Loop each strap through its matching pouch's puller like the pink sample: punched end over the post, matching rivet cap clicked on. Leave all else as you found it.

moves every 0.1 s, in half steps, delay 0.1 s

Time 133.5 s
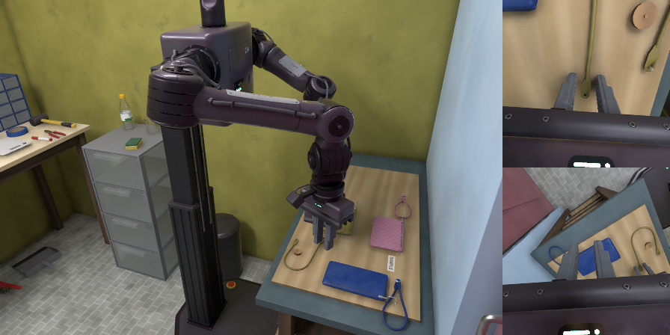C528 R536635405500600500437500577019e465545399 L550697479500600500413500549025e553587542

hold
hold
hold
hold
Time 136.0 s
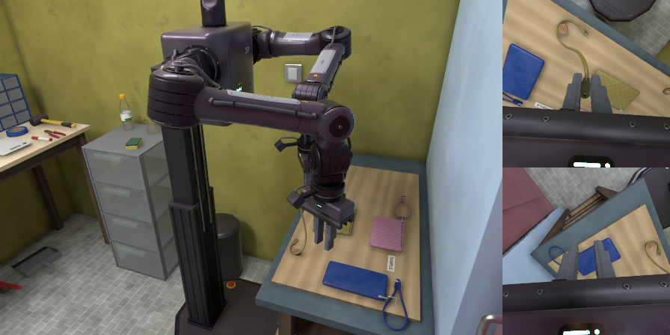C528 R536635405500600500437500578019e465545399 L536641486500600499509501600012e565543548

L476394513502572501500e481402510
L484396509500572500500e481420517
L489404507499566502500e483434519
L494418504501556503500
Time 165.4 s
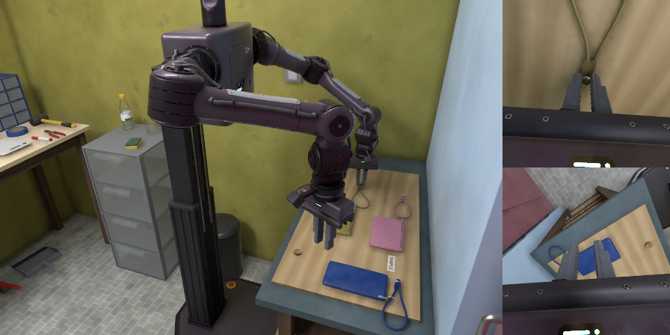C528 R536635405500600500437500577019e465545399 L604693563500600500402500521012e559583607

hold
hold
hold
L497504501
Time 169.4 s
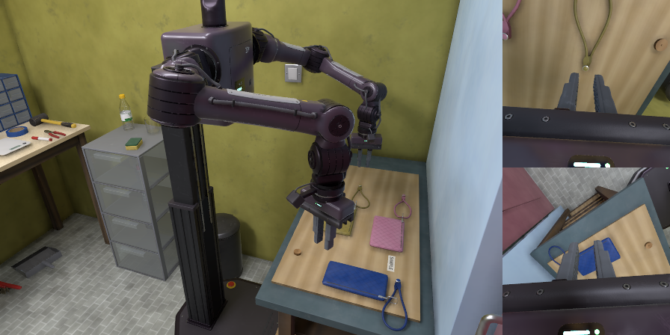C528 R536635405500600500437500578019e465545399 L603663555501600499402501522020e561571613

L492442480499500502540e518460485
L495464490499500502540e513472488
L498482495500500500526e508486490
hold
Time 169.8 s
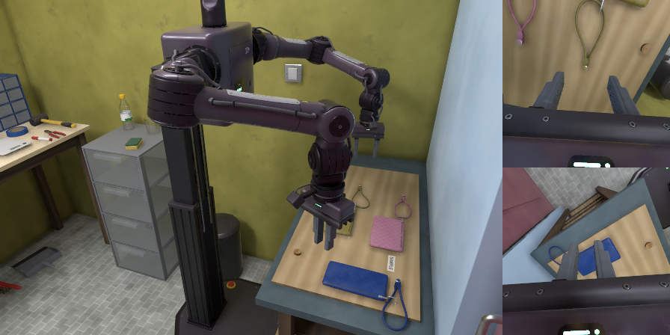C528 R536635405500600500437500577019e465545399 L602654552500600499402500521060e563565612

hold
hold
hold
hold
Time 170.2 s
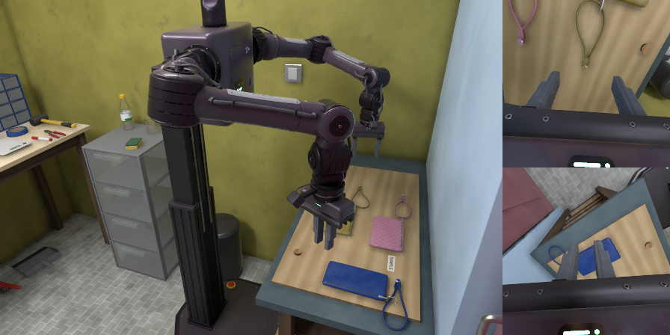C528 R536635405500600500437500577019e465545399 L602654552500600499402500521070e563565612

hold
hold
hold
hold
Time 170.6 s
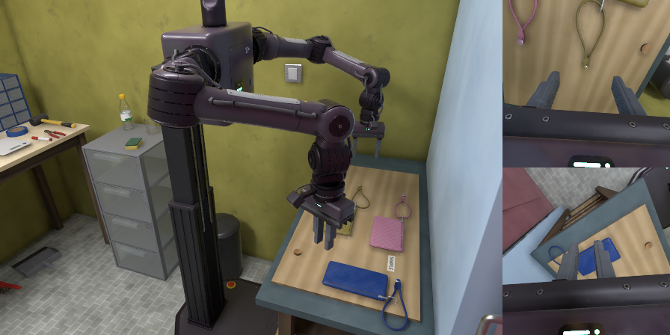C528 R536635405500600500437500577019e465545399 L602654552500600499402500521070e563565612

hold
hold
hold
hold
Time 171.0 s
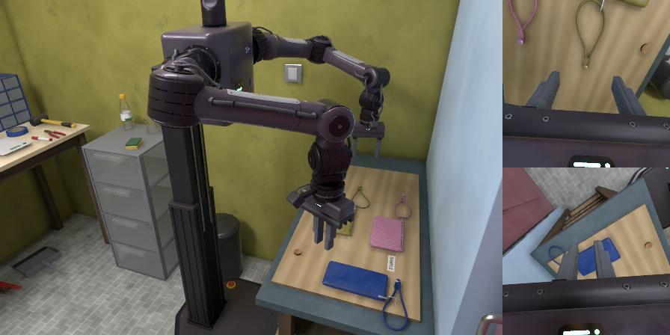C528 R536635405500600500437500578019e465545399 L602654552500600499402500521070e563565612

done
